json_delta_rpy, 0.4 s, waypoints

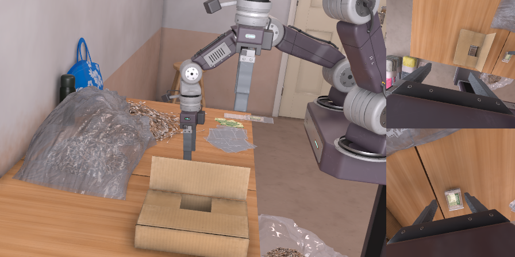R 506 -87 74, -9 1 -100, -5 -100 0, 80. L 390 401 414, 0 0 -100, 0 -100 0, 110. Camera 427 1374 685, 5 -94 -34, -99 -9 10

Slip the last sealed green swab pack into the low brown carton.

{"right": {"position": {"x": 1.1, "y": -8.6, "z": -11.3}, "rotation": {"roll": -0.1, "pitch": 0.0, "yaw": -0.1}}, "left": {"position": {"x": -0.6, "y": 0.7, "z": -0.1}, "rotation": {"roll": 0.1, "pitch": 0.0, "yaw": 0.0}}}
